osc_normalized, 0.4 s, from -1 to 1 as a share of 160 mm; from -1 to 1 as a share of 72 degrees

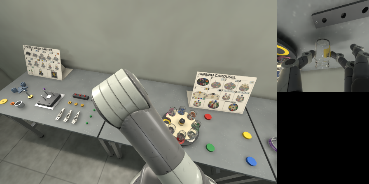R 505 229 64, 48 -6 -87, 24 97 7, 45, tips 0 -36 175, 30 95 176, 0 32 177, -30 108 170. Base. Camera 16 177 854, 64 17 -75, 25 -97 0

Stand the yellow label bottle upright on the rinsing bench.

[-0.009, 0.004, -0.047, -0.064, -0.155, -0.026, 0.60, 0.000, 0.000, 0.000, 0.000, 0.000, 0.000, 0.000, 0.000, 0.000, 0.000, 0.000, 0.000, 0.000, 0.000, 0.000]
